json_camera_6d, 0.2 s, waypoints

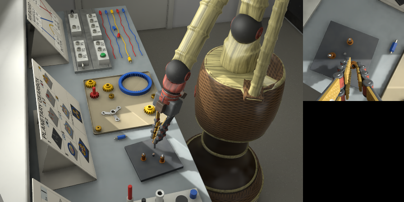R 19 130 1350, -25 82 51, -73 -51 46, 12. Base. Camera 1085, 4 -74 -67
{"arm": {"position": [0.019, 0.130, 1.350], "rotation": [-0.636, 0.253, -0.729, -0.729, -0.506, 0.460], "gripper": 0.012}, "base": [0.000, 0.000, 0.000]}

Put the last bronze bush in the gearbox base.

{"arm": {"position": [0.018, 0.139, 1.360], "rotation": [-0.636, 0.251, -0.730, -0.729, -0.505, 0.462], "gripper": 0.000}, "base": [0.000, 0.000, 0.000]}
